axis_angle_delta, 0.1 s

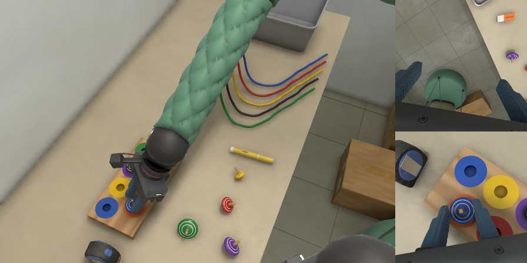R 945 -412 61, 50 0 -87, 0 -100 0, 34. L 779 -19 303, 0 0 -100, 0 -100 0, 110. Camera 941 -3 849, -22 -55 -81, -92 38 -1

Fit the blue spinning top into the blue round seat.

right position: 0.0 0.0 0.0; gripper: 0.0
left position: 0.0 0.0 0.0; rotation: 0.22 0.70 -0.68 0.1
